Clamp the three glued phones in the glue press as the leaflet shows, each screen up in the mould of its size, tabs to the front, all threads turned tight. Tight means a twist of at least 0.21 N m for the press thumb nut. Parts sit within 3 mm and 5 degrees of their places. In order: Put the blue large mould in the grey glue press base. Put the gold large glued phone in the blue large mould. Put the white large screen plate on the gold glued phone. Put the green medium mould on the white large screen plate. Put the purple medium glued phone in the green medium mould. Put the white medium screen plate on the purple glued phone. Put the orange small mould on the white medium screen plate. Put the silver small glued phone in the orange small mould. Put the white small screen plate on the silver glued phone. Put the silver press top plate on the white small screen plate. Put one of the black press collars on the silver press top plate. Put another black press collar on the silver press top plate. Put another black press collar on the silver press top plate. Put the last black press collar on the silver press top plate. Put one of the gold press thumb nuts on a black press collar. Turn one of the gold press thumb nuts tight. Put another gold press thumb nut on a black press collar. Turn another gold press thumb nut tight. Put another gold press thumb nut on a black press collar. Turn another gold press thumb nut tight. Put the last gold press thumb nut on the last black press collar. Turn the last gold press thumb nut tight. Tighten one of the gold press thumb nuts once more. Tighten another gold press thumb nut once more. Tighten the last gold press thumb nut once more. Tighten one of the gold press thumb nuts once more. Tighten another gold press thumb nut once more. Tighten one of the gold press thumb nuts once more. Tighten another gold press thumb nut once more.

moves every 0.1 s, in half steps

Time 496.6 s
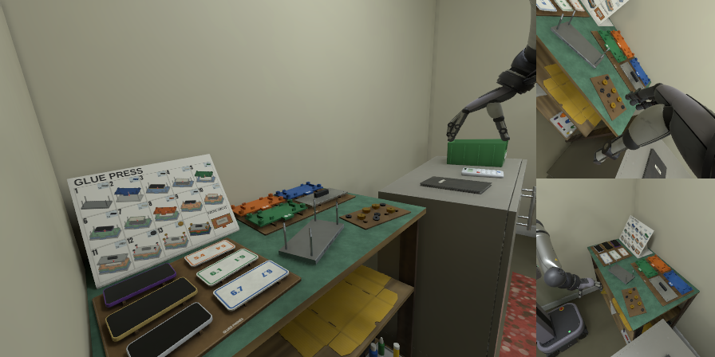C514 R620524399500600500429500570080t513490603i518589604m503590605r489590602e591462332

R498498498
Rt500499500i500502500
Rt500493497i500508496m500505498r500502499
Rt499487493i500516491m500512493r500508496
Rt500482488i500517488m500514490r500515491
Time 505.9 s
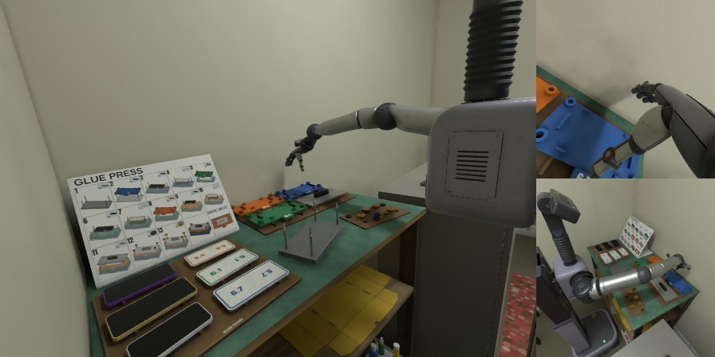C514 R520560528481598496452494588080t512476595i518604595m503605595r489606592e595508460

R498506498e500516502
R498522498e502532502
R500542498e502544502
R500552498e500548500
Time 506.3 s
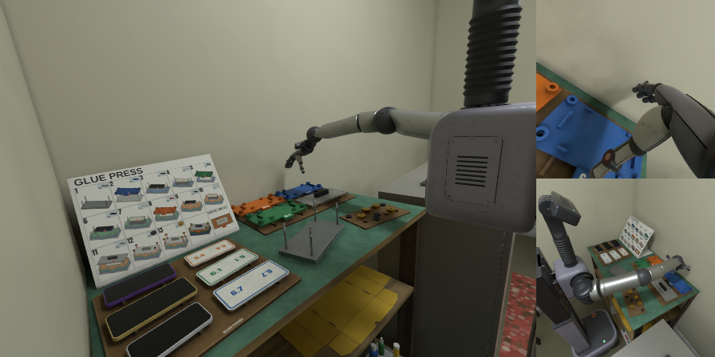C514 R519563528481598496452494587080t512474593i518605594m503606595r489606592e595513460

R501554496e500552500
R501554496e500554500
R500550498e500554500
R500540498e500550500
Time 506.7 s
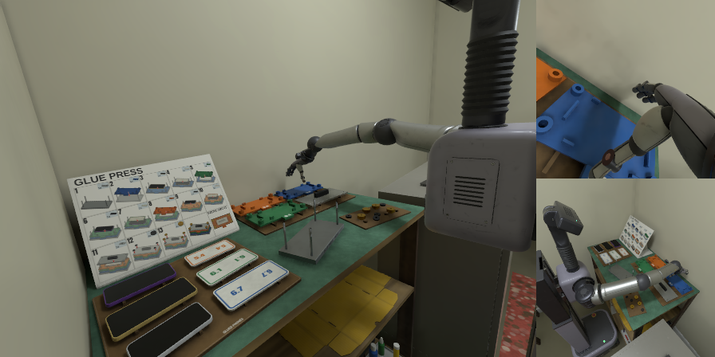C514 R520574528481598496452494588080t512474593i518605594m503606595r489606592e595522460

R498524498e500534498
hold
hold
R501498496
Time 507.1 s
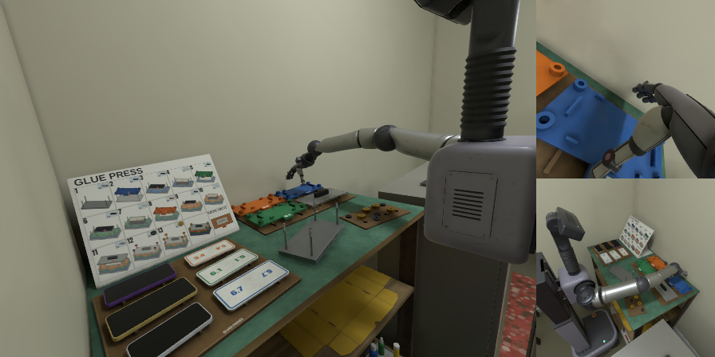C514 R519577528481598496452494587080t512474593i518605594m503606595r489606592e595527460

hold
hold
R498514498
R498528498498500502500
R496542497
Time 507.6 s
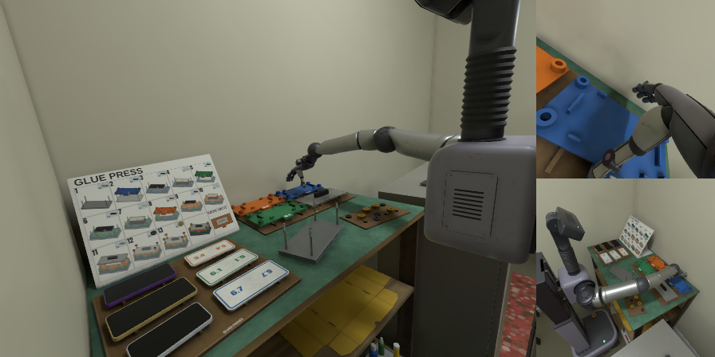C514 R519580528480598495452495588080t512474593i518605594m503606595r489606592e595528460

R496544497
R498540498
R499532496
R500524498
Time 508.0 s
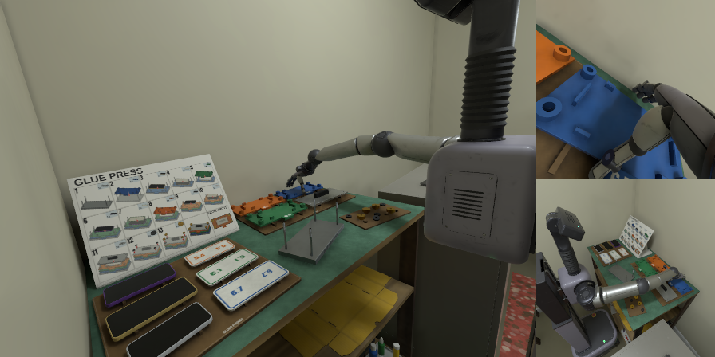C514 R519587528480598495452495588080t512474593i518605594m503606595r489606592e594532460

R501520496
R500514498
hold
hold
